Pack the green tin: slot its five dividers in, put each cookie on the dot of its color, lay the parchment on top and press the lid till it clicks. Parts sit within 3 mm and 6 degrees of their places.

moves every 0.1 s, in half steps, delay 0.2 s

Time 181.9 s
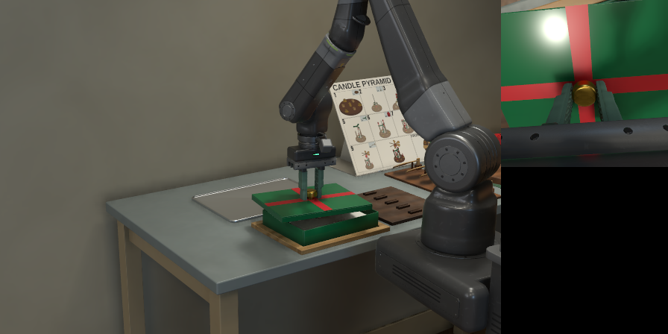C517 R536650685500600500410500456029e557511644

R515514507
R504514501
R501508498
R502502497
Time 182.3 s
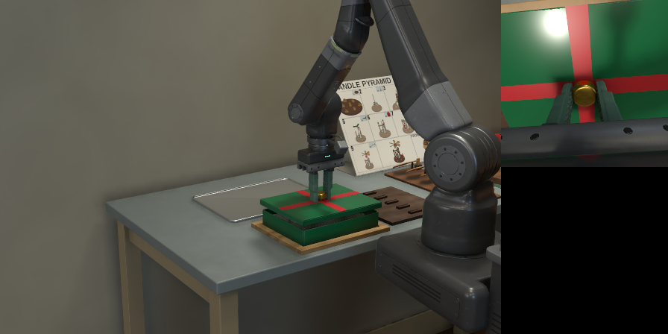C517 R539653687500600500415500448029e557512648

hold
R501498498
R501498498502498501500
R500502500
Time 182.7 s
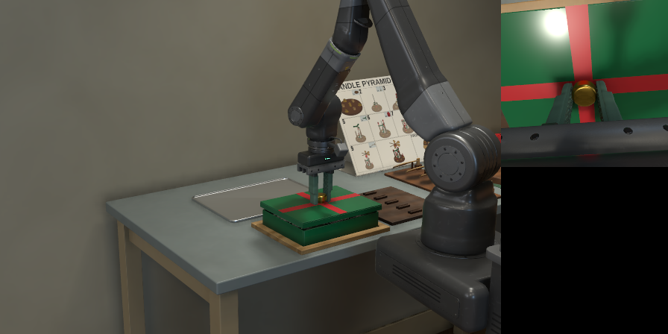C517 R539653687500600500415500448029e557512648

R500506500500498500500
R500508500500498500500
R501510498
R502512497
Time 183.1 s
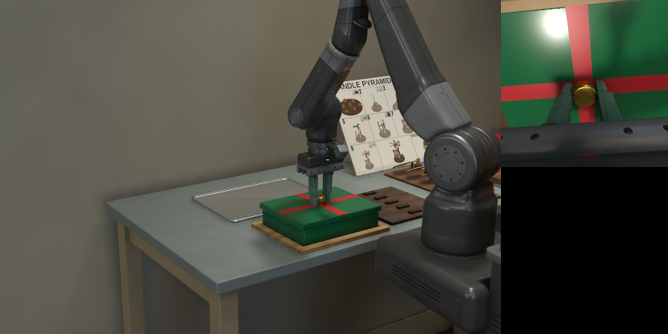C517 R539654687500600500416500446029e556513649

R501514498
R501510498
R501506498
R501502498
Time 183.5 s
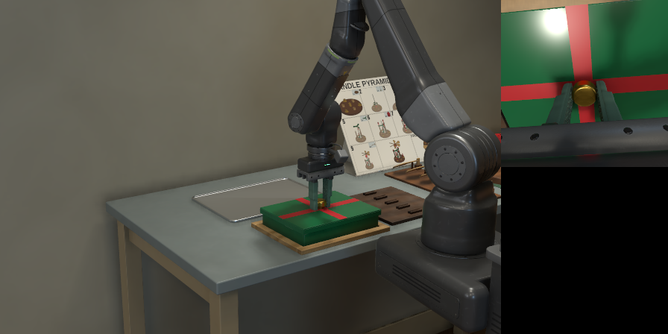C517 R539657687500600500416500446029e554515650

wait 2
R501508498
R501514498
R501520498
R501526498
R500528500
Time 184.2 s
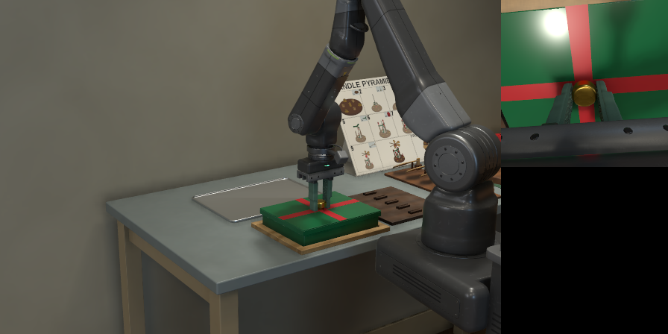C517 R539658687500600500416500446029e554515651

R501532498
R501534498
hold
hold
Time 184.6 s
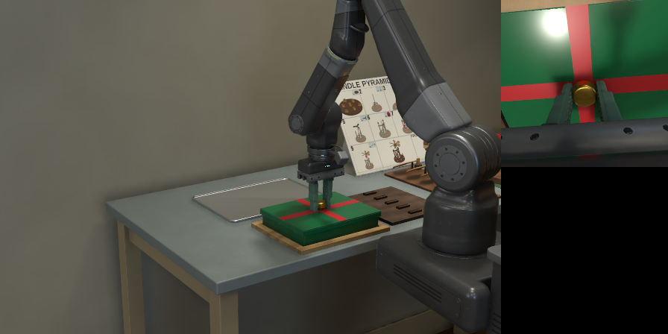C517 R539658687500600501416500446029e554516651

R501522498
R501512498
R501502498
R501496498
R501492498
R500490500
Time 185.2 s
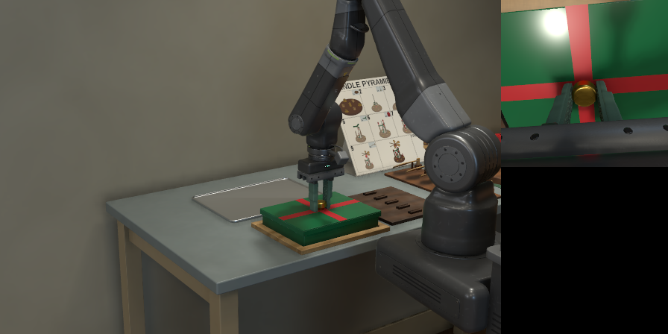C517 R539658687500600500416500446029e554515650

hold
hold
R501494498
hold
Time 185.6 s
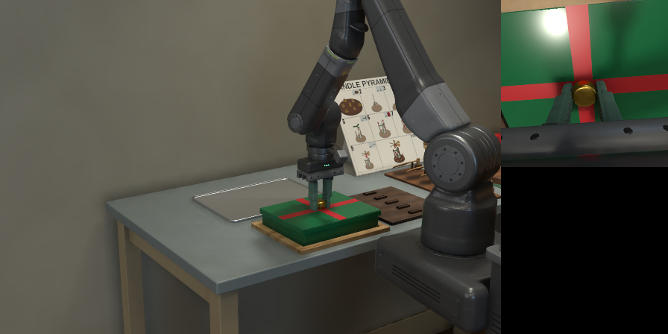C517 R539657687500600500416500446029e554515650

hold
R501498498
R501502498
hold
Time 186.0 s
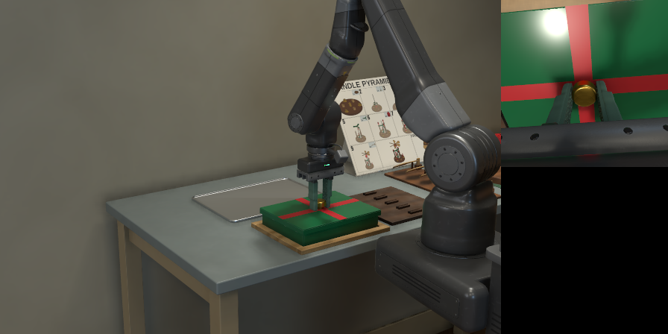C517 R539657687500600500416500446029e555515650

R503500500500500500517
hold
hold
hold
hold
